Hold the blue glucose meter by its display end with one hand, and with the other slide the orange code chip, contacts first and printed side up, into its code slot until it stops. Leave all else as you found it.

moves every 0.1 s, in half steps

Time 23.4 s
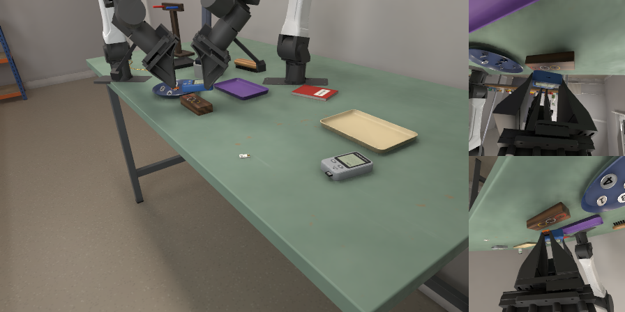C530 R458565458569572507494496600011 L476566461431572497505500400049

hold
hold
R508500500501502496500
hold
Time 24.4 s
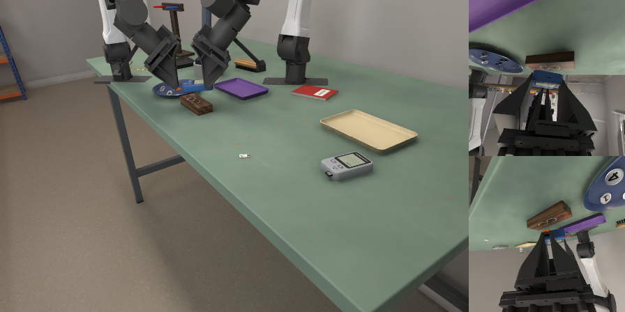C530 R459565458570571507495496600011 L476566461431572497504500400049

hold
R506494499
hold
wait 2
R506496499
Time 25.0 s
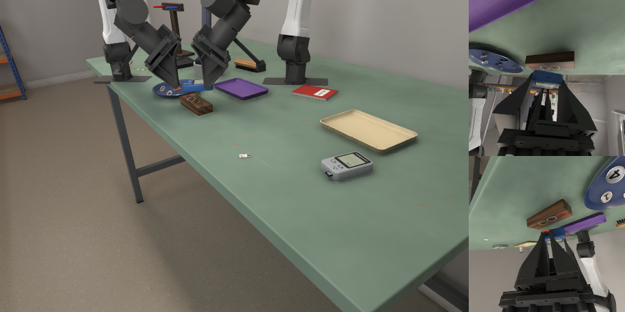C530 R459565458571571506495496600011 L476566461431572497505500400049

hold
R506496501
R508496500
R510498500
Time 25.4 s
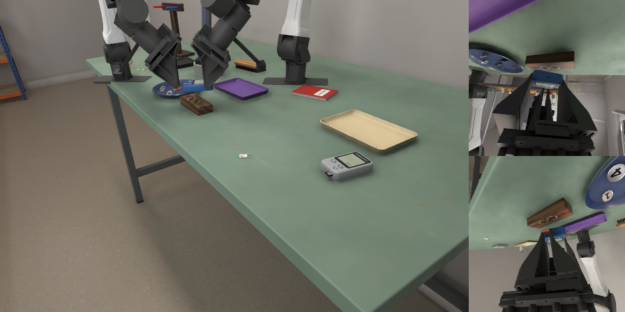C530 R460565458571570506495496600011 L476566461431572497504500400049

R510498500
R512498499
hold
hold
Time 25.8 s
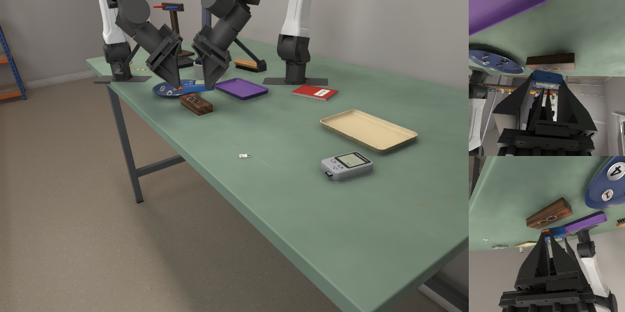C530 R460565458570571507495495600011 L477566461432573498505501400049

hold
R508496500
R507498502 L493494498
L493492498
R505498505
hold
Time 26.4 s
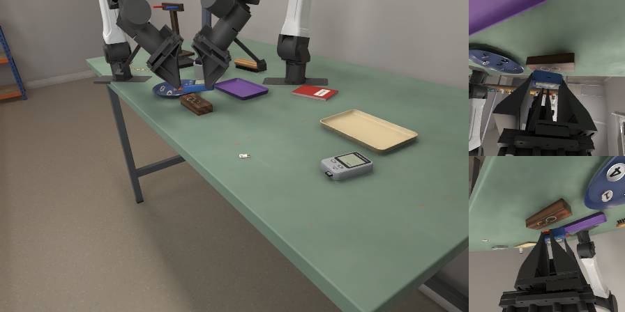C530 R460565458570571507495495600011 L477566461432573498505501400049

R505494503501500498500
R505496503501500498500
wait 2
R509494502 L491492498497504505500
R513494503501500496500 L489492497
R517492502 L486490495496504507500
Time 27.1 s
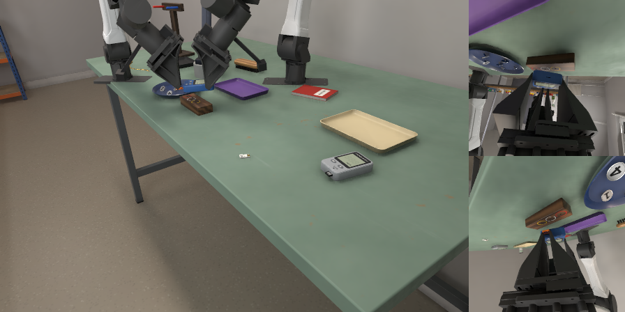C530 R461565458570571507495495600011 L477566461432573498504501400049

R519492502501498494500 L485490496
R521492501 L484488494
R523490501500498492500 L482488492496504509500
R523490501
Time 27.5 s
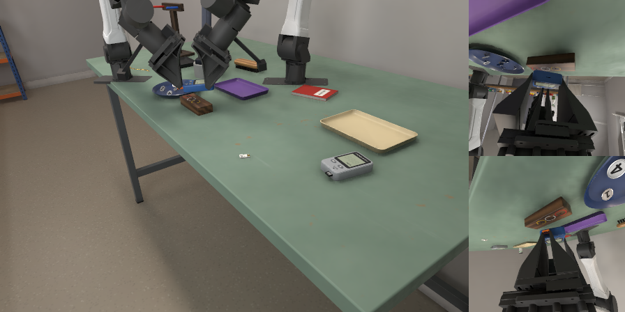C530 R462565459570571507495495600011 L477566461432573498504501400049

hold
L484486492494504510500
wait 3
R520490497 L482486494
R522490497
hold
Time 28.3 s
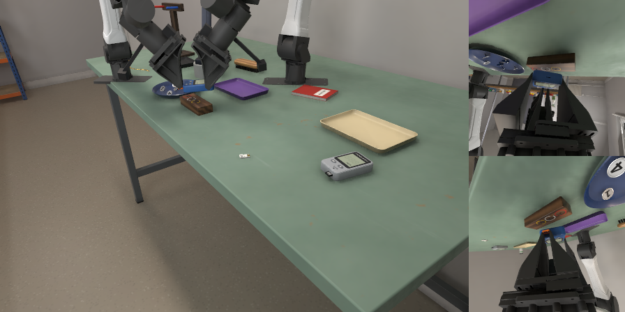C530 R462565459570571507495495600011 L476566461432573498504501400049

R524488496497496488500
L480486495
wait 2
R514492497498498492500 L488492495498502507500
R506496499499498496500 L493496498499502504500
L495496497499502502500
R506498499
L494496499499502502500
hold
R506496501499498496519
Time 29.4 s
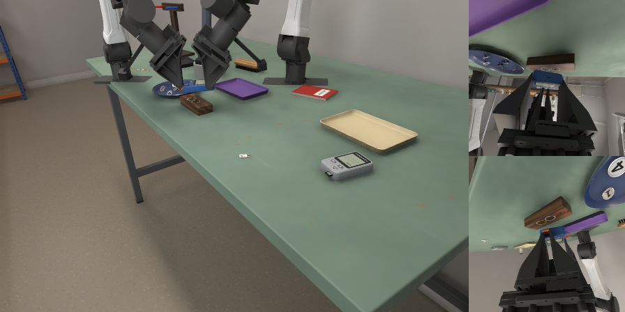C530 R462565459569572507496495600013 L477566461432574498504501400049

hold
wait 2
R504498499
R495504497
R486510495497500495500 L495496497
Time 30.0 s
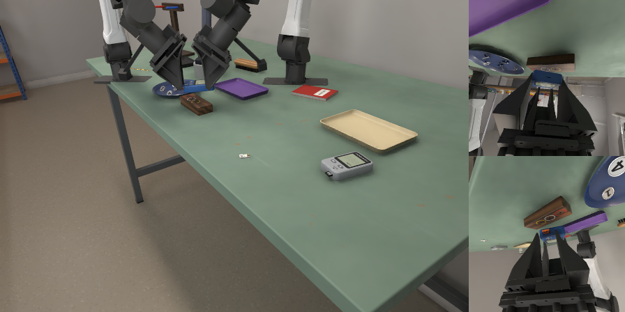C530 R462565458570571507496495600030 L477566462432574498504502400049

R480514495496498493500
R478514495
R486506493
R494500493494496493500
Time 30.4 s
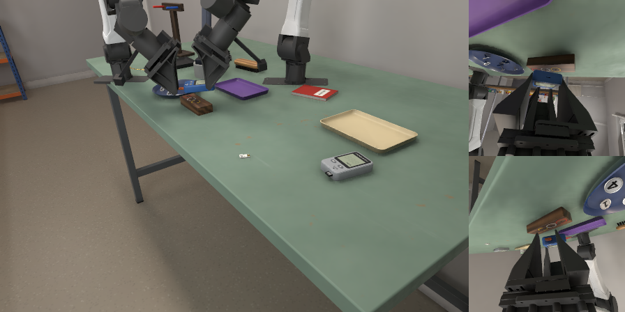C530 R458568458571571506496495600030 L477566461432574498504502400049

hold
hold
hold
R504494499497498495493
hold
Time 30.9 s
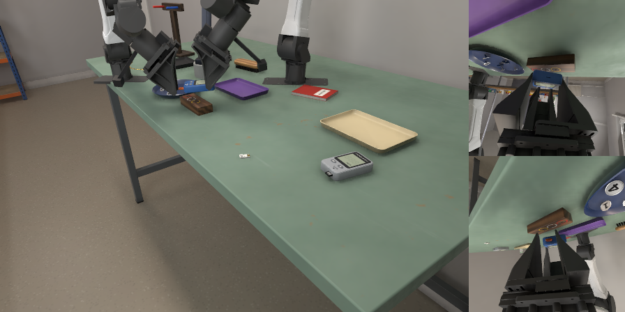C530 R458569458571570506496496600026 L477566461432574498504502400049

R504494499497498497493
R505494497497498497493
R505494497497498497493
R503494497497498497493
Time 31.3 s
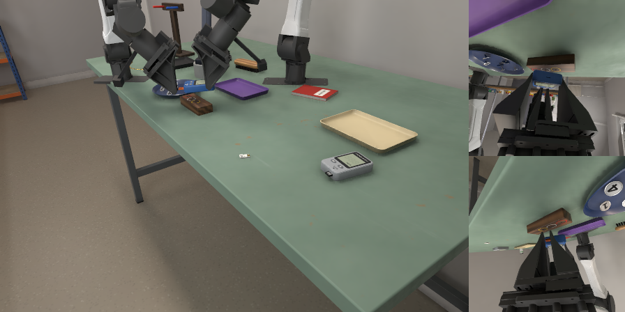C530 R458569458571570506495496600012 L477566461432574498504502400049

R503494497497498497496
R503494497497498497497
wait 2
R506494499
R513494501499500496500
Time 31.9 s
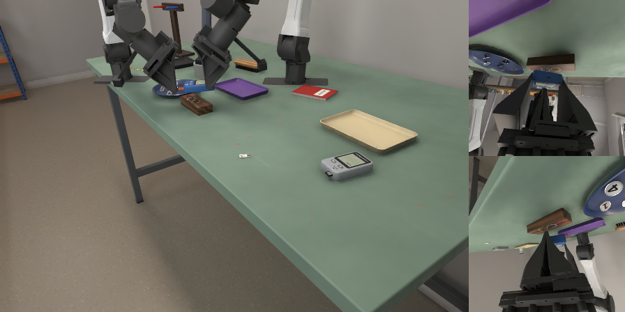C530 R458569458571570506495496600000 L477566461432574498504502400049

R521494503501502496500 L491494498497502505500
R527492502501502494500 L487490497496504509500
R531488501500500490500 L480486495495506512500
R533484498499498488500 L473480492493506514500
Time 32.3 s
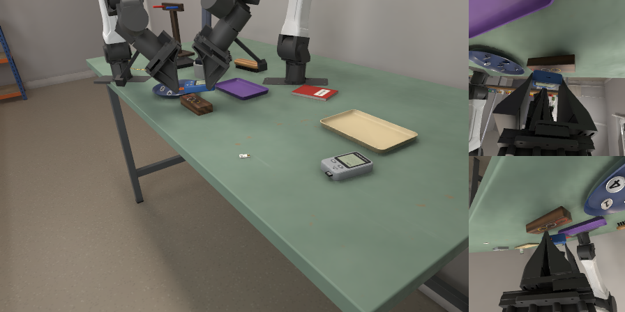C530 R459569459571570506496495600000 L477566462432574498504502400049

R540480496496496484500 L465474490492508518500
R546476495495494481500 L458470488491508523500
R552472494494492477500 L451464485490510525500
R558468492493490473500 L444458483487512530500
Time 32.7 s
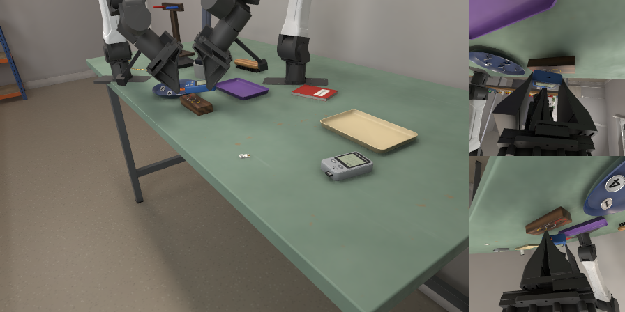C530 R460569459570571506496495600000 L477567462433574499504502400049

R564464491492490469500 L438454480485512532500
L438452480
hold
hold
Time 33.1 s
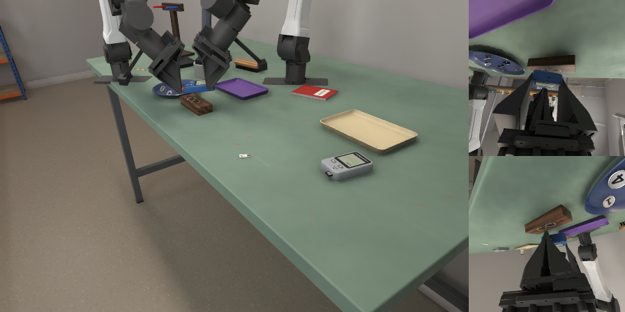C530 R462569459571570506497495600000 L477566462432574499504502400049

R535472492494492475500 L455464484490510525500
R519480491495494481500 L468474487492506518500
R501488494497496486500 L481484490495504512500
R485492496499498494500 L492492494498500507500
R471490499 L503488485499488504500
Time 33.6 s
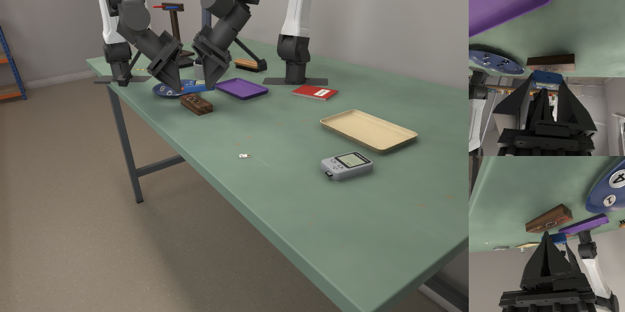C530 R460568459573569506497495600000 L477566461432573498504501400049

R459486500 L514480474499472502500
R444474505 L534476453500460502500
R432460506 L555478429500450500500
R430448509 L575486410500448500500
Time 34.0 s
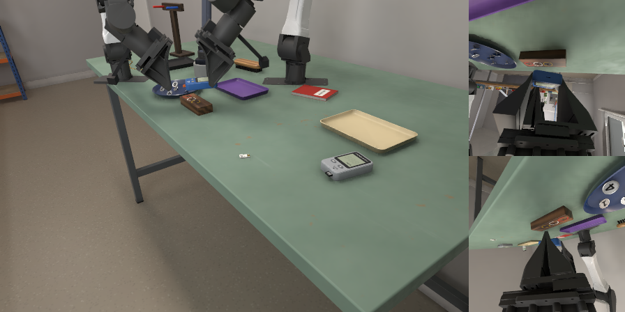C530 R453565456573569503499497600000 L480563456432572488518501402049

R435444514502494500500 L587490399500450500500
R445450519 L592496394502452500500
R458460521 L593502391502456500500
R472472519 L590510394502460500500
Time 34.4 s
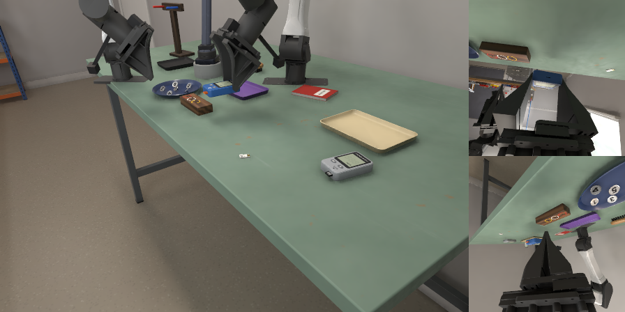C530 R444558456572569502498498600000 L494562439438572470544501410049

R484482518 L588518394500464500500
L581524392498464500500
L576528389497462503500
L567538393495460503500
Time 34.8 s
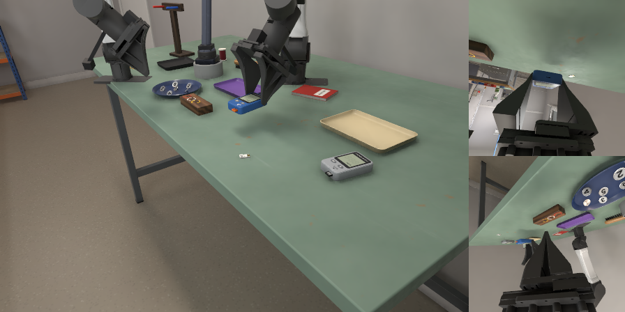C530 R441556457572569505497496600000 L508567425447575460562503422049

L557546404493456504500
L542550426492458502500
L528548444490462500500
L517536459490470500500
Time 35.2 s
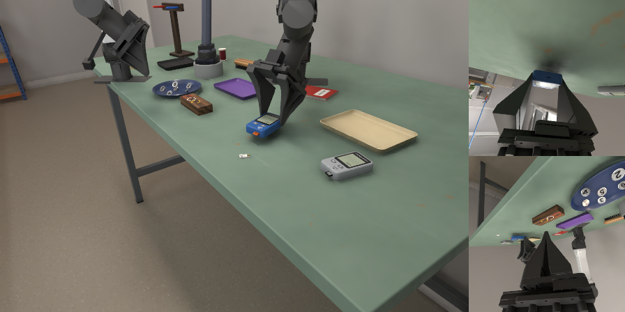C530 R441556458572569505497496600000 L516576415455575452576504435049

L509524469
L504512474
L502508481
L501508487
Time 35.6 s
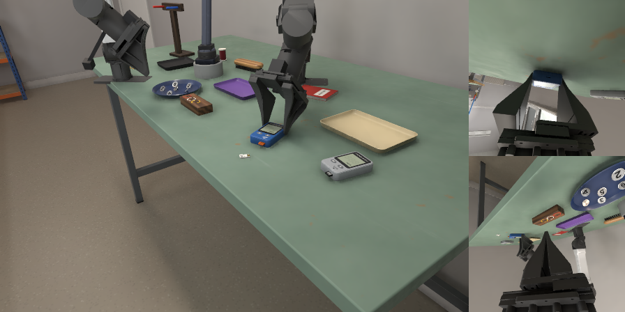C530 R441556458572569505497496600000 L517579412458573446580502440049

hold
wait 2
L502506501502498500500
hold
R502494501500498498530 L502506501502498500523
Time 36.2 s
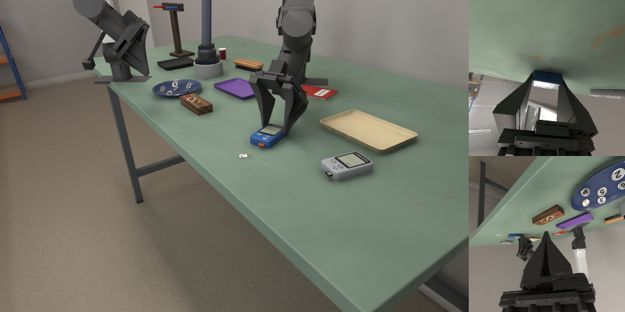C530 R441556458572569505497496600000 L517579411458572445580501441049

hold
L502506501
hold
L502502501
L506488507
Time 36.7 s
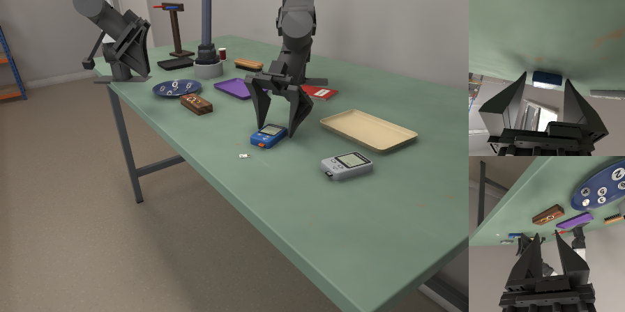C530 R441556457572569505496496600030 L517580411458572445580501441072

L509472512
L517450529
L527436545
L534436558
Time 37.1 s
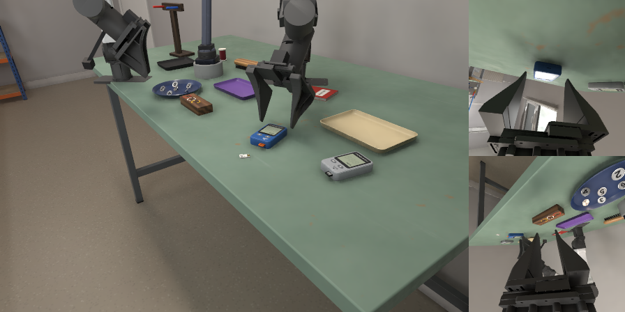C530 R441556457572569505496496600030 L519573412459570442581500442072

L536446565
L531462567
L525474560
L516488550
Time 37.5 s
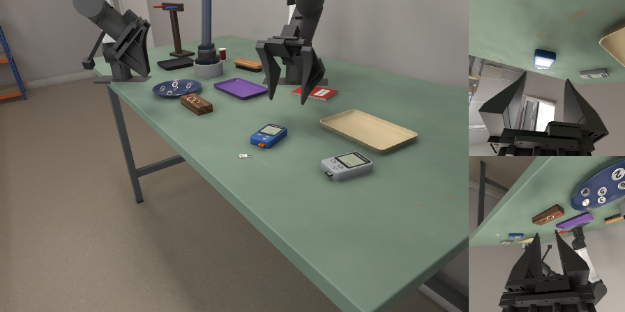C530 R441556457572569505496496600030 L524563419460570441582499443072

L509496537
hold
hold
hold
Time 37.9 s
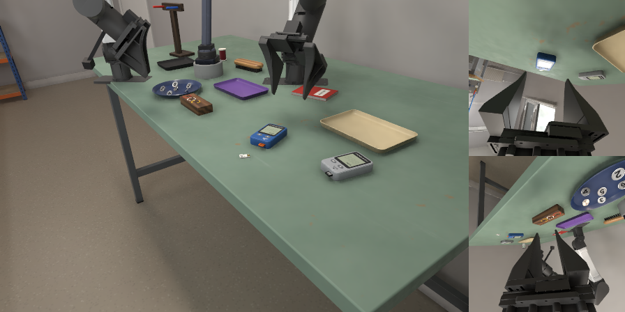C530 R441556457572569505496496600030 L526563423460572444582500442072

hold
hold
hold
hold
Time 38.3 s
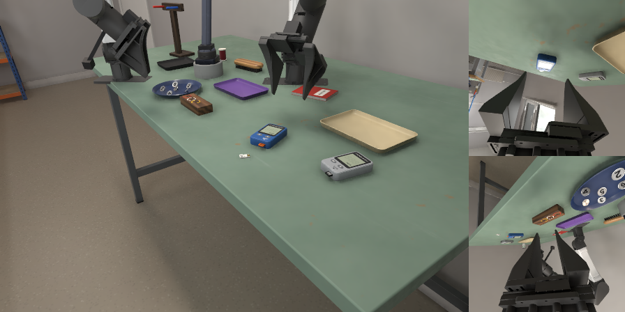C530 R441556457572569505496496600030 L526563423460572444581501442072

hold
hold
hold
hold
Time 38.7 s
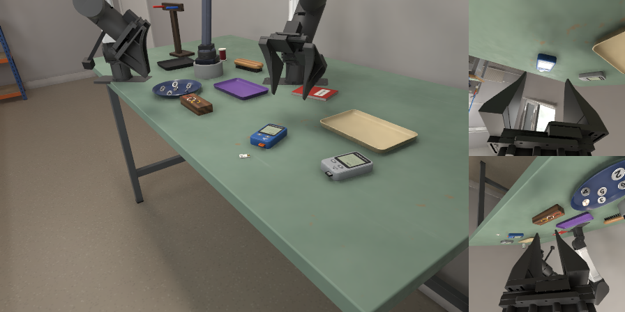C530 R441556457572569505496496600030 L526563423460572444581501442072

done
